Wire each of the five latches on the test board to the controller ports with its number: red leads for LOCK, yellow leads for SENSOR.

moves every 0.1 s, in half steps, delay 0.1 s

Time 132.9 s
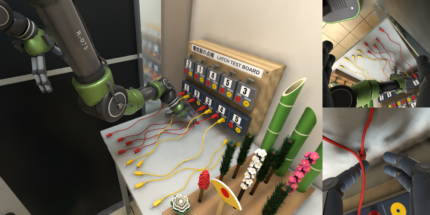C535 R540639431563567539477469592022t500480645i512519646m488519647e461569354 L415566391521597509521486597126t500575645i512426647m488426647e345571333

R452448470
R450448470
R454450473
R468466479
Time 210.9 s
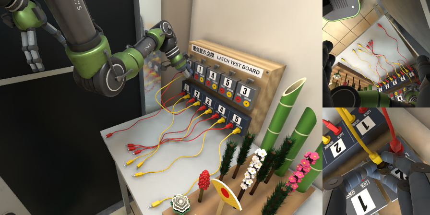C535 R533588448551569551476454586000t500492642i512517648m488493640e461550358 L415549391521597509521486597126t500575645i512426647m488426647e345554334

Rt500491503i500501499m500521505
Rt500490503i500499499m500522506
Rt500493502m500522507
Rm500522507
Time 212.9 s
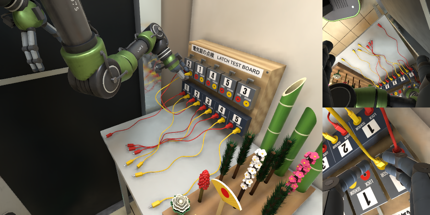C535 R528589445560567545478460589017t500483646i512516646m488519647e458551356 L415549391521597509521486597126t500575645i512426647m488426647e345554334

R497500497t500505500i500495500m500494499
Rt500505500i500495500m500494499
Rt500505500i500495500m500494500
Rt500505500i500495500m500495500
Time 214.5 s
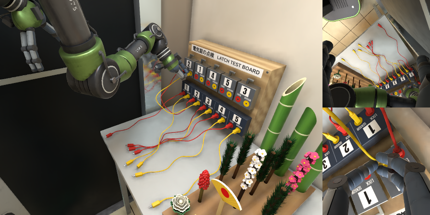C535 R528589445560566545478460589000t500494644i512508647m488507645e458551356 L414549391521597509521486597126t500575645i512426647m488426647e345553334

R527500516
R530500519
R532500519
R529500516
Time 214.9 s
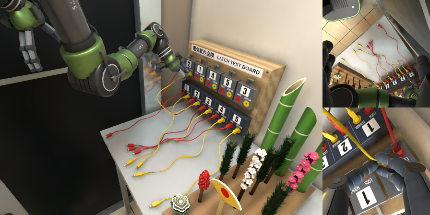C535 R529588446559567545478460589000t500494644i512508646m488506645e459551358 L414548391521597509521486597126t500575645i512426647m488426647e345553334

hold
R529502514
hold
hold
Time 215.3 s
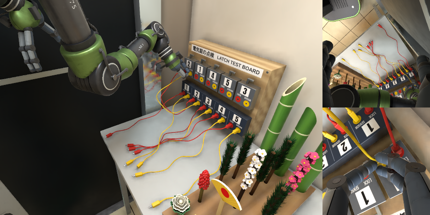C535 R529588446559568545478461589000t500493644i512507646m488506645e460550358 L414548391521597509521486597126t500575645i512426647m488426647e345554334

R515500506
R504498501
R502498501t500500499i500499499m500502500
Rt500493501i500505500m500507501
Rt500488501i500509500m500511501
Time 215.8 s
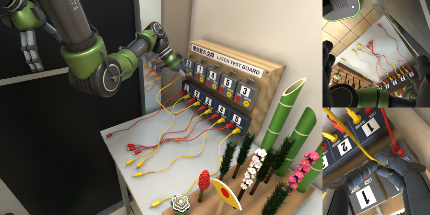C535 R529588446559567545478460589000t500494644i512508646m488506645e459551357 L415549391521597509521486597126t500575645i512426647m488426647e346554334

R504496499t500488502i500510501
Ri500510502
Rt500498500i500505501
Ri500501500
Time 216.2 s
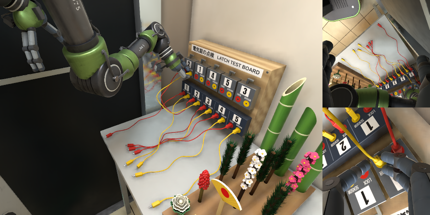C535 R530588446560567545478460589018t500481646i512517646m488516646e459551357 L415549392521597509521486597126t500575645i512426647m488426647e345554334

hold
Ri500499500
hold
hold
R491492494
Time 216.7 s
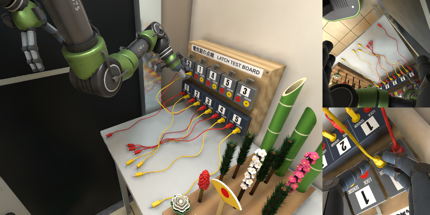C535 R530588446560567545478460589019t500481645i512518647m488517647e459551357 L415549391521597509521486597126t500575645i512426647m488426647e345554334

R482486489t500498500i500501500m500502500
R468472481
R457458476502502501500
R440444477515506504500
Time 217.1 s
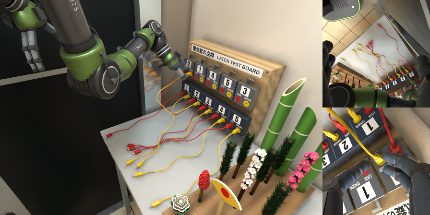C535 R526584444560567545478460589022t500480645i512519647m488519647e457552354 L415549391521597509521487597126t500575645i512426647m488426647e345554334

R421438485531512507500
R399442499557524518500
R384452508579538528500
R379474508590554543500
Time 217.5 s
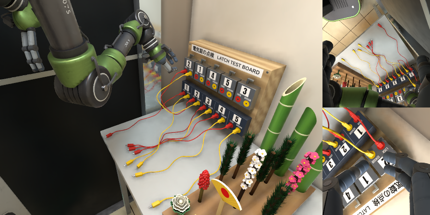C535 R512575443560559554489439579023t500480645i512519647m488519647e454553348 L415549391521597509521487597126t500575645i512426647m488426647e345554334

R380498498586566557500
R387532481570576569500
R395560465553582579500
R406588451534586582500
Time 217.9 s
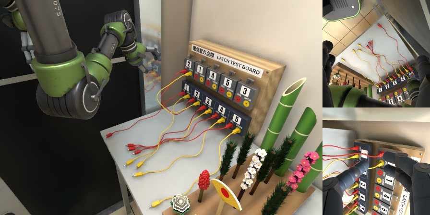C535 R492575442564553555540415536023t500480645i512519647m488519647e450554336 L415549391521597509521486597126t500575645i512426647m488426647e345554334

R413608441517590583500
R417622432501590581500
R422624429489592578500
R423626427477592575500
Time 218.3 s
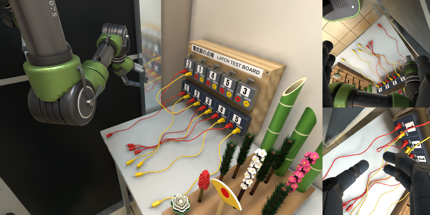C535 R477595431555579527583445493023t500480645i512519647m488519647e449554330 L415549391521597509521487597126t500575645i512426647m488426647e345554334

R422622429468592572500
R419616432458594571500
R420606437450594569500
R421594449443594565500
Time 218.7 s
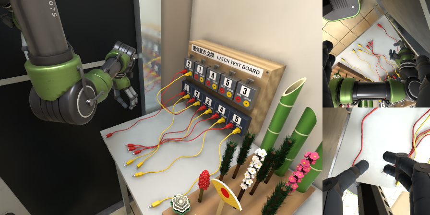C535 R462617418519597485584477451023t500480645i512519647m488519647e449554332 L415549391521597509521486597126t500575645i512426647m488426647e345554334

R424582460437592562500
R432570475435586557500
R444560485439576550500
R458556488453554537500
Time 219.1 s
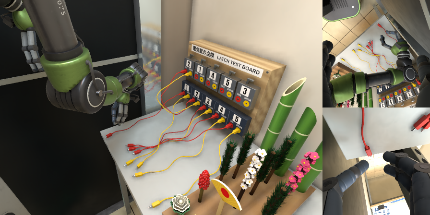C535 R447633410461578452552475418023t500480645i512519647m488519647e453553346 L415549392521597509521486597126t500575645i512426647m488426647e345554334

R468552487471534523500
R480534488487516511500
R490516491
hold
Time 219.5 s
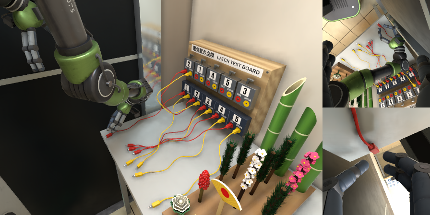C535 R442639409446566449542469415023t500480645i512519647m488519647e456552352 L415549392521597509521486597126t500575645i512426647m488426647e345554334

R499500498501500498500
hold
hold
R495510495i500499500
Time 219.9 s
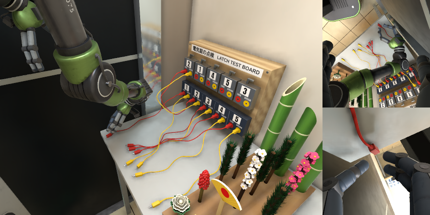C535 R442639409446567449542469415023t500480645i512519647m488519647e456552352 L415549391521597509521486597126t500575645i512426647m488426647e345554334

R492518490t500505499i500495499m500496499
R492524490t500503500i500497500m500497500
R495524495t500507498i500494498m500494499
R499518498t500517492i500486494m500486495
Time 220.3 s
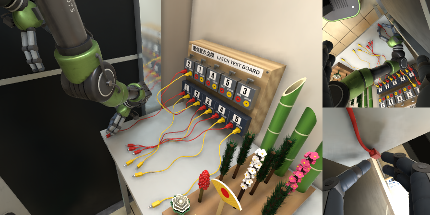C535 R441643408446567449542468415015t500484645i512515646m488516646e456552353 L415549391521597509521486597126t500575645i512426647m488426647e345554334

R501512498t500503500i500496500m500496500
Rt500494503i500504502m500499502
Rm500501503
Rm500497501
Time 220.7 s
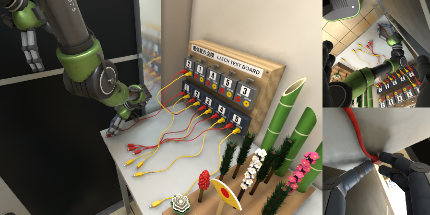C535 R441645408446567449542468415008t500487644i512513646m488511646e456552354 L415549391521597509521486597126t500575645i512426647m488426647e345553334

Rt500496501m500495500
Rm500495500
Rt500509497i500491497m500492496
Rt500522488i500480491m500483490
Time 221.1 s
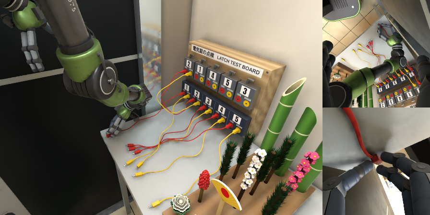C535 R442645407446567449542469415007t500486644i512515647m488506647e456552354 L415549391521597509521486597126t500575645i512426647m488426647e345554334

Rt500532479i500472485m500475484
Rt500525484i500473486m500482489
Rt500518490i500476488m500488493
Rt500512495i500480491m500493497
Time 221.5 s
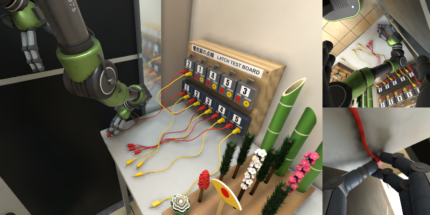C535 R441645408446567449542468415000t500494641i512513646m488497641e456552354 L415549391521597509521486597126t500575645i512426647m488426647e345554334

Rt500507498i500484494m500498499
Rt500507498i500485494
Rt500508497
hold
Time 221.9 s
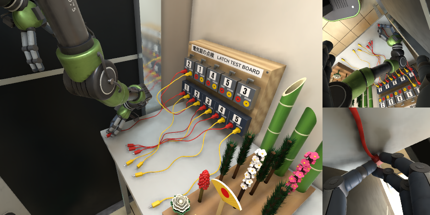C535 R442645408446567449542468415000t500492642i512513646m488498643e456552354 L415549391521597509521486597126t500575645i512426647m488426647e345554334

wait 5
R501480498502498499500
R503462497508492494500
R512446495523474484500
R523438492541454472500
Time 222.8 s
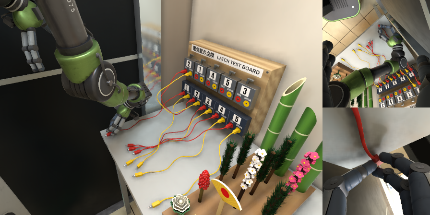C535 R442642408447568449542469415000t500492642i512513646m488498643e455552352 L415549392521597509521487597126t500575645i512426647m488426647e345554334

R538430496557434458500t500513494i500482491m500493496
R549424503566420450500t500516492i500479490m500490495
R560412514567412444500t500519490i500476488m500488493
R567402527562406440500t500521488i500473486m500486492
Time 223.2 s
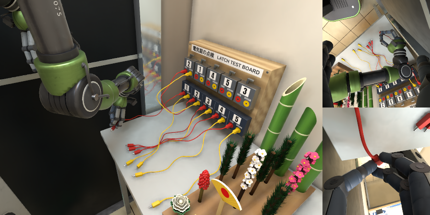C535 R450630408488593465569483430000t500493642i512513646m488497642e449554332 L415549391521597509521487597126t500575645i512426647m488426647e345554334

R570388540557404437500t500524485i500471484m500484490
R570380548550402433500t500525484i500469483m500483489
R568372554542402429500i500469482
R568368554535404427500
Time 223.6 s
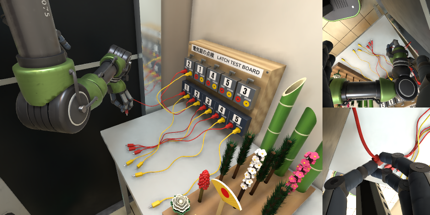C535 R462613415529596501590473465000t500494642i512513646m488496642e448553323 L415549391521597509521487597126t500575645i512426647m488426647e345554334

R568366554523404423500
R571370551512404418500
R578384542496406416500
R585402531480410414500
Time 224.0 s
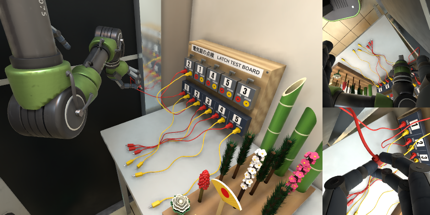C535 R475589426556571543576435509000t500494642i512513646m488495642e448552319 L415549391521597509521486597126t500575645i512426647m488426647e345554334

R598428514461414417500
R608456499443422422500
R622492479425432434500
R627518466415444446500
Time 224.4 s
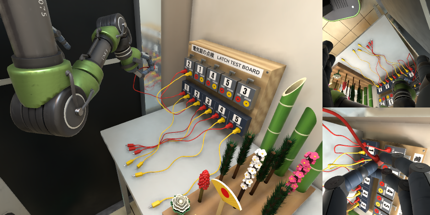C535 R492574430557552563520416551000t500494642i512513646m488495642e448553322 L415549391521597509521486597126t500575645i512426647m488426647e345554334

R620536471423462462500
R606544485442478476500
R585544507466490489500t500524486i500468482
R571542521
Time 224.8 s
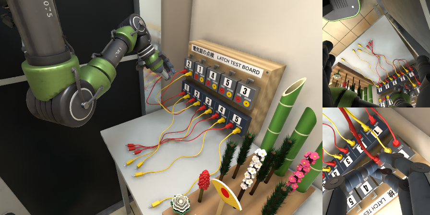C535 R515580426556564552480450584000t500494642i512513646m488495642e450554335 L415549391521597509521486597126t500575645i512426647m488426647e345554334

R562538531
R556536532
R537522523
R518510509
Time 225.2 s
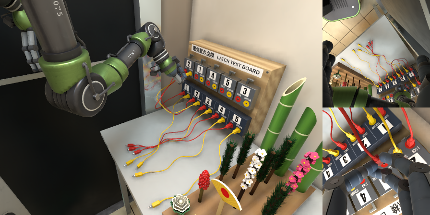C535 R525586431556566550479453586000t500494642i512513646m488495642e453554341 L415549391521597509521486597126t500575645i512426647m488426647e345554334

Rt500522487i500469482m500486491
Rt500517492i500473486m500490494
Rt500511496i500477489m500494497
Rt500506498i500481491m500498499
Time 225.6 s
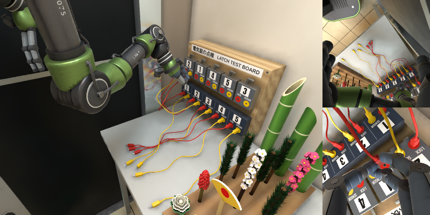C535 R527588432557566549479453586000t500493642i512512646m488496642e454553343 L415549391521597509521486597126t500575645i512426647m488426647e345554334

Ri500482491
Rt500509496i500483492
hold
hold
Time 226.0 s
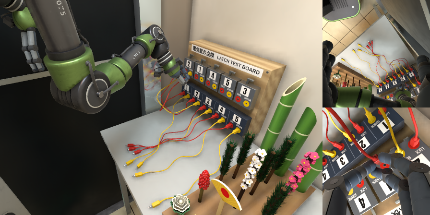C535 R527588432557566549479453586000t500491644i512512646m488497643e454553343 L415549391521597509521486597126t500575645i512426647m488426647e345554334

hold
hold
R511498505501500498500
R524496511
R533496515
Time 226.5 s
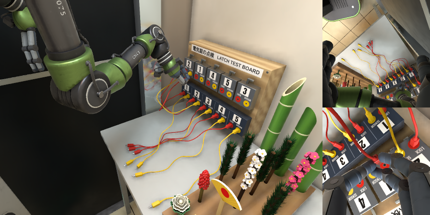C535 R528588433557566550479453586000t500491644i512512646m488497643e454553343 L415549391521597509521486597126t500575645i512426647m488426647e345554334

R532498513
R524498511501500498500
R517498507
R509496505
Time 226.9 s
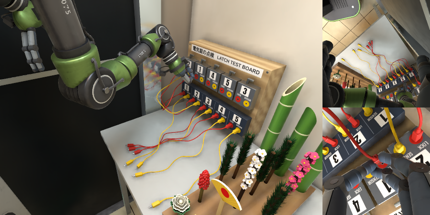C535 R533588436557565550479453586000t500491644i512512646m488497643e457553348 L415549392521597509521487597126t500575645i512426647m488426647e345554334

R507496504
R505498504
R507498504
R511498505
